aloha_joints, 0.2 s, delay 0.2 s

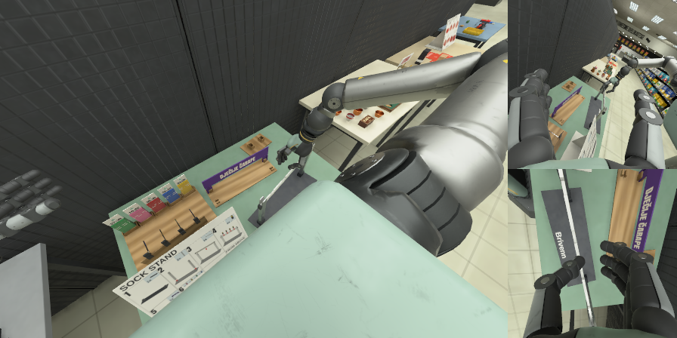R joints 23 105 -49 124 -46 6 108, 356 -431 305, 17 24 -96, 98 10 20, 23, tips 0 -21 145, 23 21 147, 0 20 147, -23 20 147. L joints -27 132 -18 129 58 28 -156, 455 157 597, 29 -95 -7, -88 -30 38, 126, tips 0 76 145, 23 -74 147, 0 -74 147, -23 -74 147. Torso joints 905. Base. Head -39 55. Camera 109 -47 871, 45 -37 -82, -63 -77 0
[-0.466, 2.312, -0.317, 2.257, 1.019, 0.490, -2.720, 1.00, 0.000, 0.076, 0.145, 0.023, -0.074, 0.147, 0.000, -0.074, 0.147, -0.023, -0.074, 0.147, 0.395, 1.832, -0.854, 2.170, -0.810, 0.113, 1.886, 0.18, 0.000, -0.021, 0.145, 0.023, 0.021, 0.147, 0.000, 0.020, 0.147, -0.023, 0.020, 0.147, 0.905, 0.000, 0.000, 0.000, -0.686, 0.952]

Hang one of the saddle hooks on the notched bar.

[-0.466, 2.312, -0.318, 2.257, 1.019, 0.490, -2.720, 1.00, 0.000, 0.076, 0.145, 0.023, -0.074, 0.147, 0.000, -0.074, 0.147, -0.023, -0.074, 0.147, 0.395, 1.832, -0.854, 2.170, -0.809, 0.113, 1.886, 1.00, 0.000, -0.076, 0.145, 0.023, 0.095, 0.135, 0.000, 0.074, 0.147, -0.023, 0.095, 0.135, 0.905, 0.000, 0.000, 0.000, -0.683, 0.952]
